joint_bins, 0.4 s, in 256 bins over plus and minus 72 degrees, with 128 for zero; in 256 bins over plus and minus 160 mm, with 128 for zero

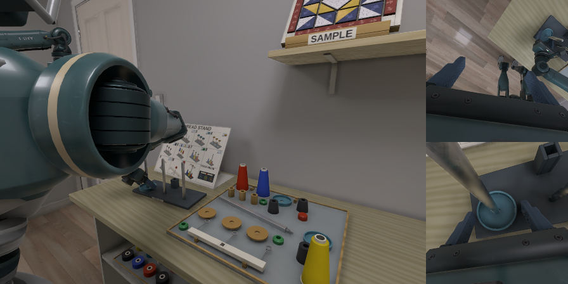R joints 81 -5 -116 72 -134 76 115, 549 33 837, 62 -22 -75, -34 -94 -1, 84. L joints 136 41 -118 72 -60 104 -154, 494 308 1231, 0 0 -100, 0 -100 0, 110. Torso joints 411. Base. Camera -224 -430 1217, 96 20 -22, 20 -98 -1

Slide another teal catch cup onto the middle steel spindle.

133 137 134 159 137 148 154 209 128 128 128 128 128 128 128 255 127 128 128 128
